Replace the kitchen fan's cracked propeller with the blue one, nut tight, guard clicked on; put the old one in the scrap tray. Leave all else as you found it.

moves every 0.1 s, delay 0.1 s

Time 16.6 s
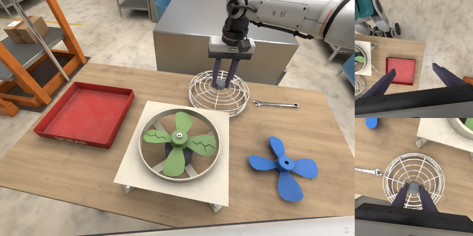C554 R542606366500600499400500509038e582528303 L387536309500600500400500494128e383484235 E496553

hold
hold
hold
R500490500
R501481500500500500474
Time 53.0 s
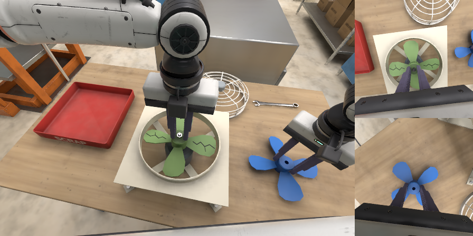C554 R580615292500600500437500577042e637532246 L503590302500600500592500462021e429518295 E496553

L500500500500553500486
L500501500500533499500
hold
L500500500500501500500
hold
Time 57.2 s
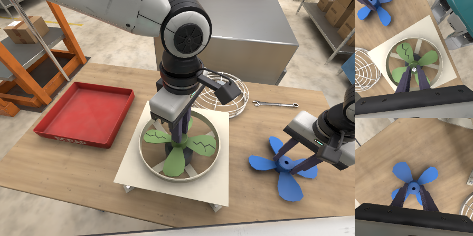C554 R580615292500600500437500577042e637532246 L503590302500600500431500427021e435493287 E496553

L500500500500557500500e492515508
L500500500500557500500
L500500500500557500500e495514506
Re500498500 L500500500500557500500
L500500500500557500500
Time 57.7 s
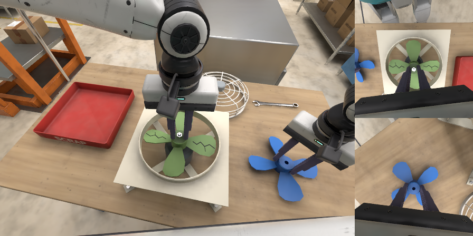C554 R580615292500600500437500577042e637532246 L503590302500600500404500527021e432501291 E496553

L500501499500558500500
L500501500500558500500e497514504
L500500500501557500500
L500499500501557500500e498510503
L500500500500557501500
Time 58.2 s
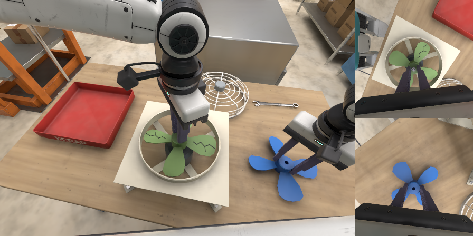C554 R580615292500600500437500577042e637532246 L503590302500600500480500598021e429508293 E496553

L500500500500557501500e500509503
L500501500500557500500
L500500500500557500500e498509502
L500500500500557500500
L500500500500557500500e499509502
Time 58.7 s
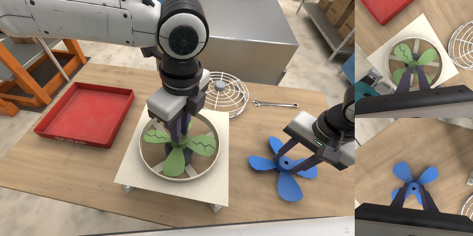C554 R580615292500600500437500577042e637532246 L503590302500600500578500563021e429514295 E496553

L500500500500557500500
L500500500500557500500e499506501
Re500498500 L500501500500558500500
L500500500500558500500
L500500500500557500500
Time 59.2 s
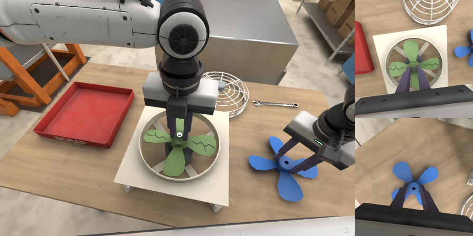C554 R580615292500600500437500577042e637532246 L503590302500600500592500460021e428518295 E496553

L500500500500553500486
L500500500500533500500
L500500500500511500500
L500500500
L500500500500500500500
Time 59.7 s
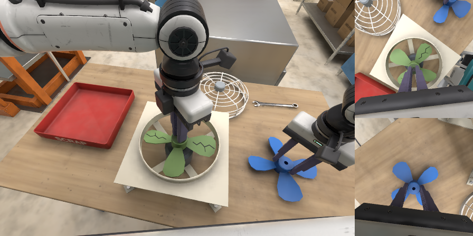C554 R580615292500600500437500577042e637532246 L503590302500600500551500414012e428521296 E496553

hold
hold
L500500500500475500500e501495499
L500500500500451500500
L500500500500444500500e500491498
L500500500500443500500
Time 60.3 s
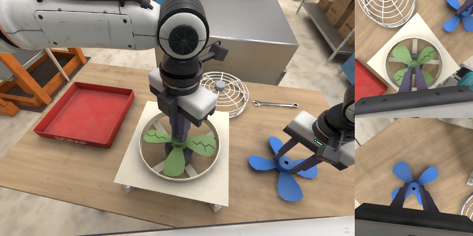C554 R580615292500600500437500577042e637532246 L503590302500600500585500447012e428518295 E496553

L500500500500443500500
L500500500500443500500e500490498
L500500500500443500500
L500500500500443500500
L500500500500443500500e502491498
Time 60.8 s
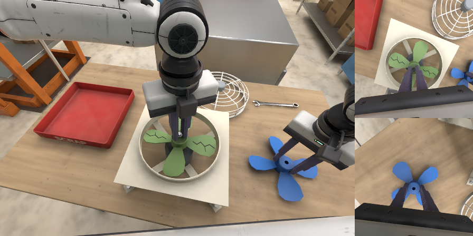C554 R580615292500600500437500577042e637532246 L503590302500600500587500550012e428514295 E496553

L501500500500442500500
L501500500500442500500
L501500500500443500500e503488497
L501500500500443500500
L501500500500443500500
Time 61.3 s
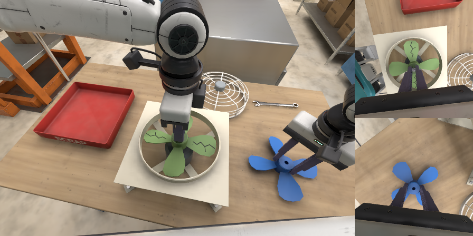C554 R580615292500600500437500577042e637532246 L503590302500600500495500600012e430508293 E496553

L501500500500443500500e504488496
L501500500500443500500
L501500501500443500500e504486495
L500500501500443500500
L500500501500443500500
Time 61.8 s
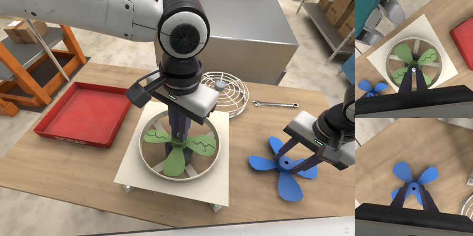C554 R580615292500600500437500577042e637532246 L503590302500600500409500542012e432501291 E496553

L500500501500443500500e506485493
Re500498500 L500500501501442500500
L500500501501442500500
L500500501500443500500
L500500501500447500510e508486491
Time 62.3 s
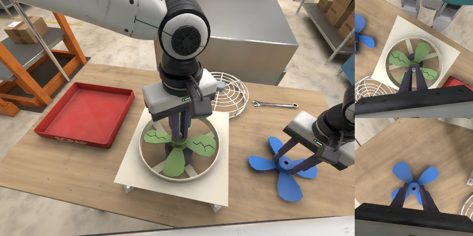C554 R580615292500600500437500577042e637532246 L503590302500600500421500439012e435493287 E496553

L500500501501467500509
L500500501501489500500
hold
L500500500500500500500
L500500499
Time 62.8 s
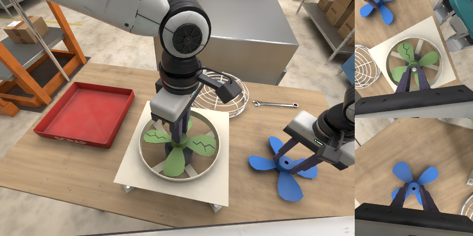C554 R580615292500600500437500577042e637532246 L503590302500600500452500413021e437490285 E496553

hold
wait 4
L500500500500524500500
L500500500500549500500
L500500500500557500500e492516508
L500500500500557501500
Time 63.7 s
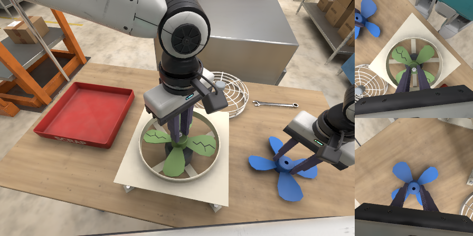C554 R580615292500600500437500577042e637532246 L503589302500600500411500454021e434495288 E496553

L500500500500557501500e495514507
L500500500500557500500
L500500500500557500500e495514506
L500500500500557500500
L500500500500557500500e497512504
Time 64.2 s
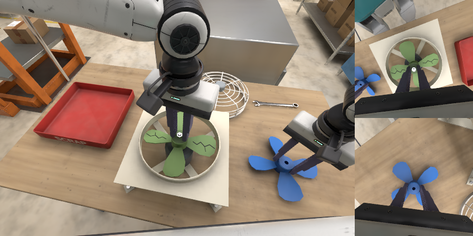C554 R580615292500600500437500577042e637532246 L503590302500600500418500557021e431503292 E496553

L500501500500557500500
L500500500500557501500e498511504
L500500500500557500500
L500500500500558500500e498510503
L499500500500558500500
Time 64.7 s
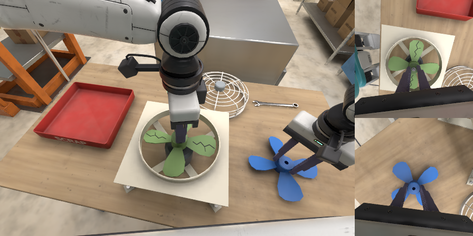C554 R580615292500600500437500577042e637532246 L503590302500600500513500599021e429510294 E496553

L501500500500557500500e499508502
L500501500500557500500
L500500500501557500500
L500500500501557500500e500508502
L500500500500557500500
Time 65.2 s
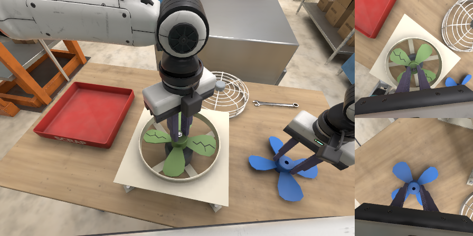C554 R580615292500600500437500577042e637532246 L503589302500600500594500535021e428515295 E496553

L500500500500557500500e499506501
L500500500500557500500
L500499500500557500500
L500500500500557500500e499505501
L500501500500554500486
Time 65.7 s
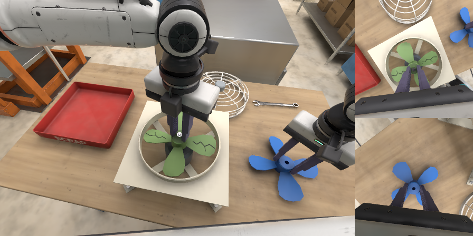C554 R580615292500600500437500577042e637532246 L503589302500600500574500433021e428519296 E496553

L500500500500534500500
hold
hold
hold
hold
hold
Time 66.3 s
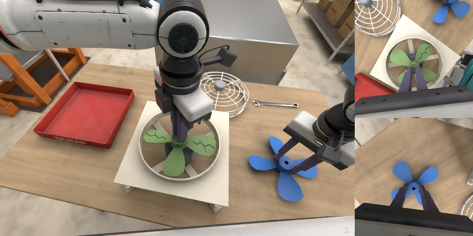C554 R580615292500600500437500577042e637532246 L503589302500600500551500414012e428520296 E496553

hold
L500500500500476500500
L500500500500452500500e500494499
L500500500500444500500
L500500500500443500500e501493499
L500500500500443500500
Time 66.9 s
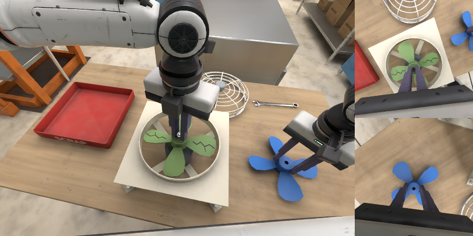C554 R580615292500600500437500577042e637532246 L503590302500600500597500476012e428518295 E496553

L500500500500443500500e501491498
L500500500500442500500
L500500500500442500500e502490498
L501500500500443500500
L501500500500443500500
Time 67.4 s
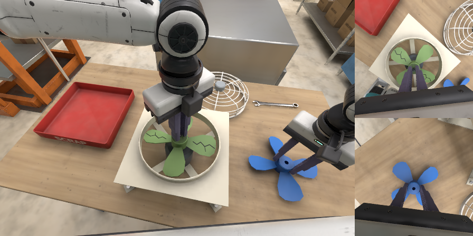C554 R580615292500600500437500577042e637532246 L503590302500600500566500575012e429513294 E496553

L501500500500443500500e503489497
L501500500500443500500
L501500500500443500500
L501500500500443500500e504489497
L501500500500443500500
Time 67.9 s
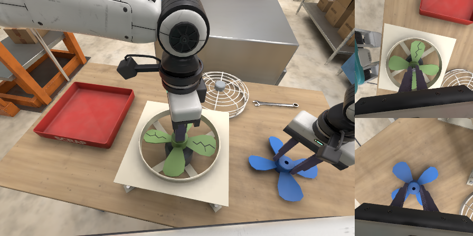C554 R580615292500600500437500577042e637532246 L503589302500600500464500593012e430507293 E496553

L501500501501443500500e504487496
L501500501501442500500
L501500501501442500500e504486495
L501500501500443500500
L501500501500443500500e505485493
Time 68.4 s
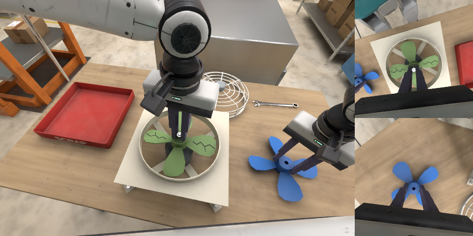C554 R580615292500600500437500577042e637532246 L503589302499600499401500511012e432500291 E496553

L500500501501443500500
L500500501501443500500e507483492
L500500501501443500500
L500500501501447500510
L500500501500467500509
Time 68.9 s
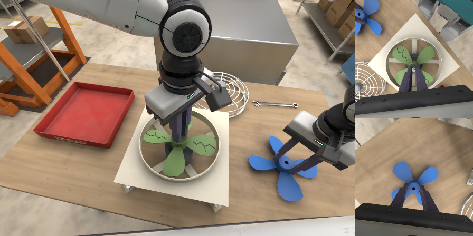C554 R580615292500600500437500577042e637532246 L503589302500600500442500418012e436492286 E496553

L500500501500488500500
hold
hold
hold
hold
hold
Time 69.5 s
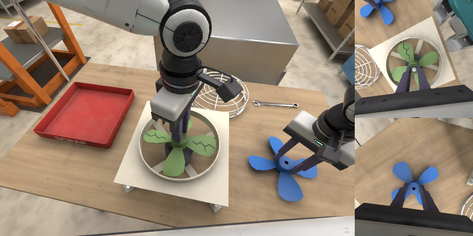C554 R580615292500600500437500577042e637532246 L503589302500600500451500413021e436491286 E496553

L500500500500524500500e498504502
L500500500500549500500
L500500500500557500500
L499500500500557500500e493514507
L500501499500557500500
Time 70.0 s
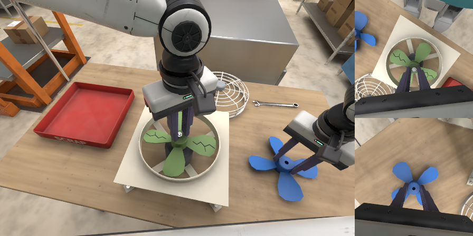C554 R580615292500600500437500577042e637532246 L503589302500600500403500474021e433497289 E496553

L500500500500557500500
L500500500500557500500e496513505
L500500500500557500500
L500500500500557501500
L500500500500557500500e498511504
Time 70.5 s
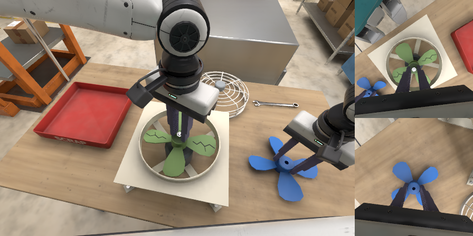C554 R580615292500600500437500577042e637532246 L503589302500600500432500573021e430505292 E496553

L500501500500557500500
L500500500500557500500
L500500500500558500500e499510503
L500500500500558500500
L500500500501557500500e498508502
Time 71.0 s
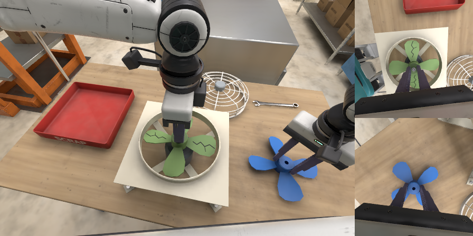C554 R580615292500600500437500577042e637532246 L503589302500600500534500594021e429511294 E496553

L500500500500557500500
L500500500500557500500e499508502
L500501500500557500500
L500500500500557500500
L500500500500557500500e499506501
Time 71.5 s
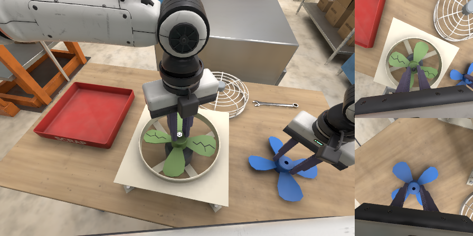C554 R580615292500600500437500577042e637532246 L503589302500600500599500514021e428517295 E496553

L500500500500557500500
L500500500500557500500
L500500500500558500500e499506501
L500500500500554500486
L500500500500533500500
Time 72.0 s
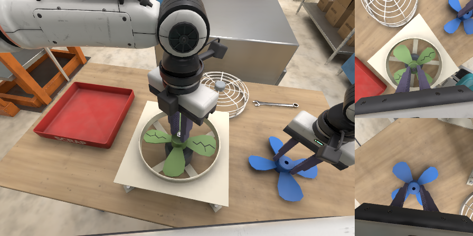C554 R580615292500600500437500577042e637532246 L503589302500600500559500419021e428520296 E496553

L500500500500511500500
hold
L500500500
hold
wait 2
L500500500500477500500
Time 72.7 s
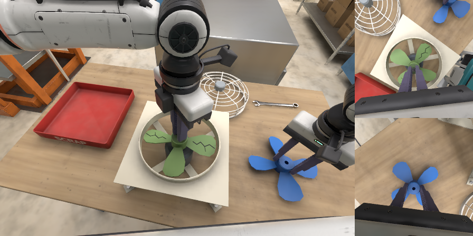C554 R580615292500600500437500577042e637532246 L503589302500600500551500414012e428520296 E496553

L500500500500454500500e500493499
L500500500500447500500
L500500500500447500500
L500500500500446500500e500491498
L500500500500446500500
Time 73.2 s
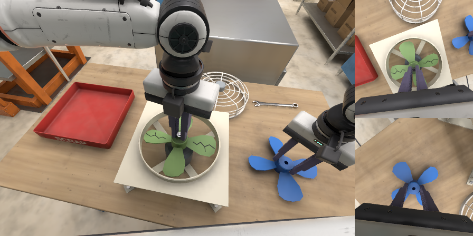C554 R580615292500600500437500577042e637532246 L503589302500600500598500482012e428517295 E496553

L500500500500446500500
L500500500500446500500e501491498
L500500500500447500500
L501500500500447500500
L501500500500446500500e503491498
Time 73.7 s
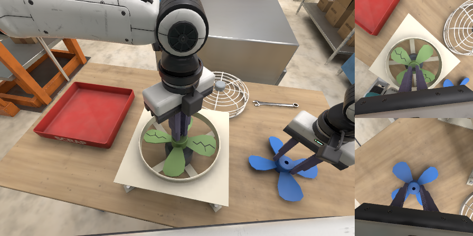C554 R580615292500600500437500577042e637532246 L503589302500600500567500575012e428513294 E496553

L501500500500446500500
L501500500500446500500
L501500500500446500500e503489497
L501500500500446500500
L501500500500446500500
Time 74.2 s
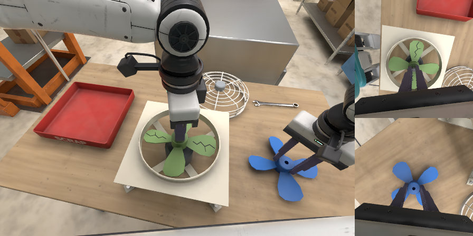C554 R580615292500600500437500577042e637532246 L503589302500600500470500595012e430507293 E496553

L501500501500446500500e503488496
L501500501500446500500
L501500501501447500500e504487495
L501500501501447500500
L500500501500446500500e505485494
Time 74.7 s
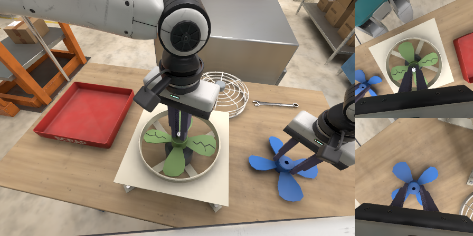C554 R580615292500600500437500577042e637532246 L503589302500600500403500525012e432501290 E496553

L500500501500446500500
L500500500501446500500
L500500500501450499500
L500500500500469499500e503491495
L500500500500489500500
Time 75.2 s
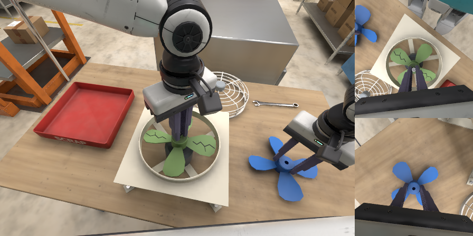C554 R580615292500600500437500577042e637532246 L503589302500600500424500435012e434494287 E496553

hold
hold
L500493500
L499486501
L498484502
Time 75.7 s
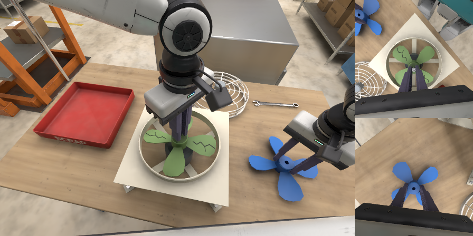C554 R580615292500600500437500577042e637532246 L503587302500600500427500432012e434492286 E496553

L497486504
L495490508
L492493512
L489497516
L487500520
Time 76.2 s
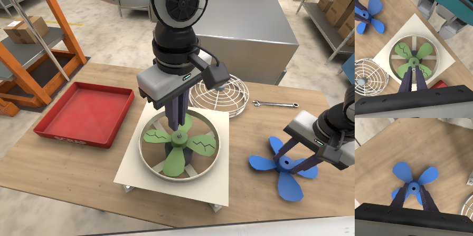C554 R580615292500600500437500577042e637532246 L500581306500600500427500432012e430492286 E496553

L482500526
L478500532e489507502
L477500534e490507502
L479501532e492508503
L481504528e494509503
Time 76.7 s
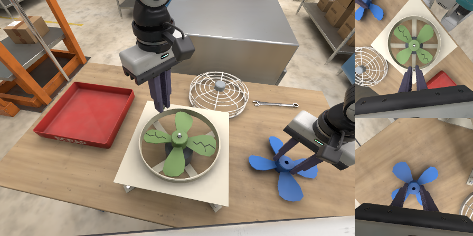C554 R580615292500600500437500577042e637532246 L489581322500600500427500432012e425497287 E496553

L483509524e496510504
L488517518e498511505
L493524512e499513506
L496527506e501513506
L499526501e501512505
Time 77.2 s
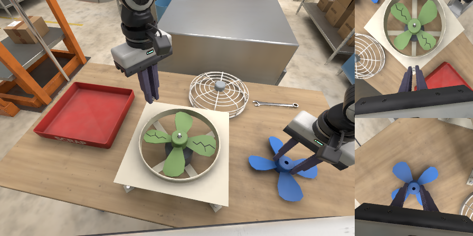C554 R580615292500600500437500577042e637532246 L482590332500600500427500432012e424504290 E496553

L500522500e501510504
L501516500500500500514e501507503
L500509500e501504502
L500503500
hold
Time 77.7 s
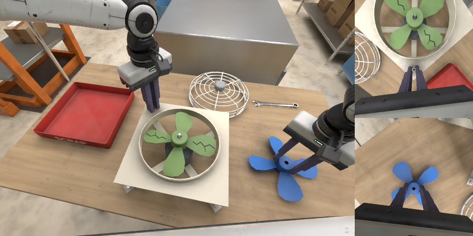C554 R580615292500600500437500577042e637532246 L482599332500600500427500432016e424507292 E496553

hold
hold
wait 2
L500484500
L500469499
L502465497
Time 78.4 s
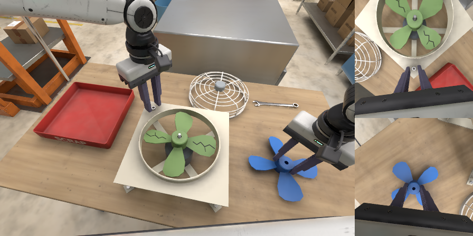C554 R580615292500600500437500577042e637532246 L482592332500600500427500432026e423504290 E496553

L505469492500501500534e500483492
L510478485500503500500e502485493
L515488477499505500500e504488495
L519496472499505500500
L521500469500506500500
